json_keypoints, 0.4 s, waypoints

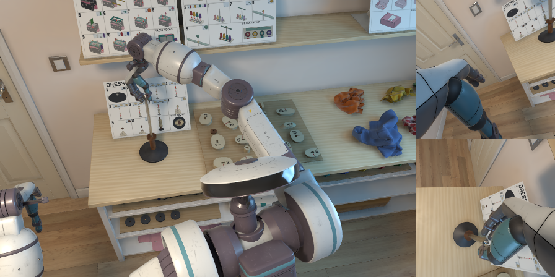R 886 100 1159, -36 -29 -89, 71 54 -46, 24, tips 21 36 153, 30 80 155, 6 80 154. L 503 597 1106, 0 0 -100, -100 0 0, 119, tips 22 14 152, 30 -130 154, 6 -130 154. Base. Camera -305 301 2150, 63 -27 -73, -38 -92 1
{"right": {"points": [928.5, 134.2, 1265.6, 870.1, 87.9, 1169.0, 901.2, 111.8, 1148.8], "thumb": [21.2, 35.6, 153.0], "index": [30.2, 80.2, 154.5], "middle": [6.0, 79.8, 153.9]}, "left": {"points": [502.8, 596.8, 1225.7, 433.4, 596.7, 1105.7, 572.4, 596.5, 1105.8], "thumb": [21.5, 13.7, 151.9], "index": [29.9, -129.7, 153.6], "middle": [5.8, -130.2, 154.5]}, "base": [0.0, 0.0, 0.000]}

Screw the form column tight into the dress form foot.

{"right": {"points": [909.1, 151.4, 1264.7, 877.0, 84.2, 1168.0, 894.4, 119.4, 1147.8], "thumb": [20.9, 35.9, 152.9], "index": [30.2, 80.1, 154.0], "middle": [6.1, 79.5, 153.7]}, "left": {"points": [502.9, 596.8, 1225.8, 433.4, 596.7, 1105.9, 572.4, 596.8, 1105.8]}, "base": [0.0, 0.1, 0.000]}
